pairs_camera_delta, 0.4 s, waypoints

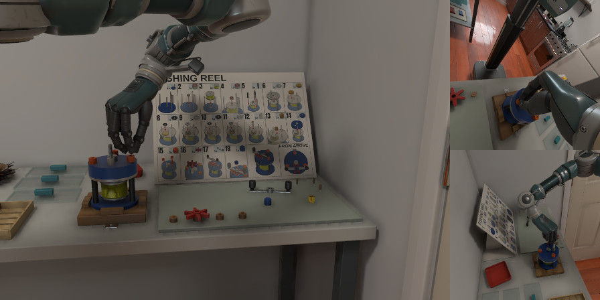R -188 -6 864, -8 97 21, -57 13 -81, 0, tips 15 37 125, 19 50 124, 4 56 126, -10 40 66, -21 39 59. Base. Camera 361, 1 -97 -26

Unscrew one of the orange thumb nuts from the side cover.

position x=-1 y=+6 z=+2 rotation rx=-0.1 ry=+0.2 rz=+0.1 grip=-1 thumb thumb_x=+0 thumb_y=+1 thumb_z=+0 index index_x=+0 index_y=-1 index_z=-1 middle middle_x=+0 middle_y=+0 middle_z=+0 ring ring_x=+0 ring_y=+0 ring_z=+0 little little_x=+0 little_y=+0 little_z=+0 | base forward=+0 left=+0 turn_left=+0.0
